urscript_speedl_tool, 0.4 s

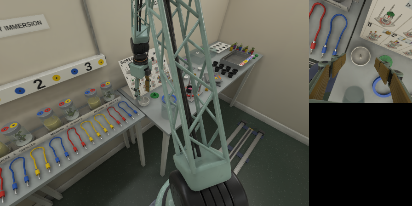R -80 642 766, 1 100 0, 55 0 84, 98. Base. Camera 738, 0 69 72, 100 0 0

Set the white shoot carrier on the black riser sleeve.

speedl(in_tool([0.000, 0.000, 0.033, 0.00, 0.00, 0.00]), a=5)
rq_move(114)
set_base([0.000, 0.000, 0.000])
